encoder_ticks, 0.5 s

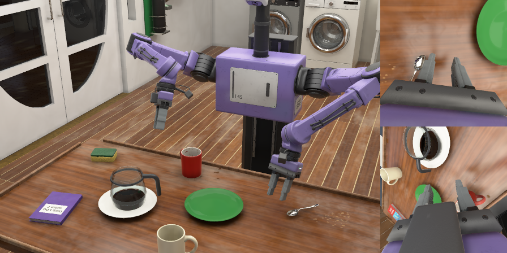R joints 136 60 57 123 65 83 -91, 508 -221 222, 47 2 -88, -70 -60 -38, 50. L joints 128 53 37 115 73 50 34, 529 230 69, 37 -14 -92, -23 -97 5, 36. Torso joints 651. Camera 1798 553 897, -81 -41 -41, -44 90 -2
3595,2732,2697,3443,2793,2987,1012,50,3508,2646,2465,3362,2881,2615,2430,36,651

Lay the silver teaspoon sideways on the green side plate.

3595,2733,2697,3443,2793,2987,1012,50,3643,2877,2322,3416,2906,2661,2021,36,651
